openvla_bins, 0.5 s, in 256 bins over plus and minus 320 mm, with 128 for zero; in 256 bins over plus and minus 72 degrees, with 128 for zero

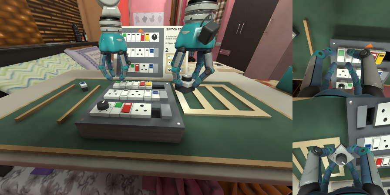R 109 -47 284, 0 87 50, -57 -41 71, 40, tips 0 -27 122, 27 0 123, 0 27 122, -26 0 123. L -102 -77 366, -2 87 50, 70 -34 62, 38, tips 0 27 123, 25 0 123, 0 -25 123, -25 0 123. Camera 209, 0 -87 -50

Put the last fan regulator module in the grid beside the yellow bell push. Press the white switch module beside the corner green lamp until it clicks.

103 117 151 127 180 158 51 128 128 128 128 128 128 128 128 128 128 128 128 80 120 143 129 84 102 91 128 128 128 128 128 128 128 128 128 128 128 128
